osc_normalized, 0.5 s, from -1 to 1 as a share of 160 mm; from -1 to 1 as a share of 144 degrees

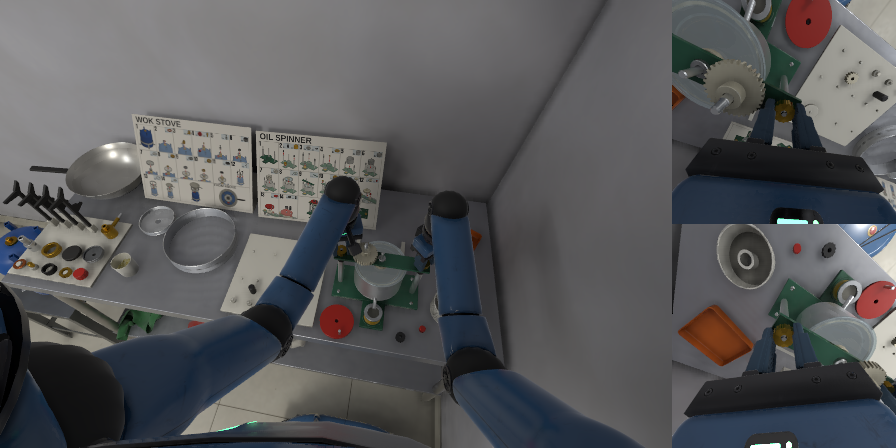R 560 -141 193, 0 0 -100, -67 74 0, 27. L 560 79 194, -1 0 -100, -30 95 0, 27. Base. Camera 102 13 951, 58 10 -81, 17 -98 0

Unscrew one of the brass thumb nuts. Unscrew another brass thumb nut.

[0.000, 0.002, 0.003, 0.000, 0.000, 0.421, 1.00, -0.001, 0.001, 0.002, 0.002, -0.003, 0.422, 1.00, 0.000, 0.000, 0.000]
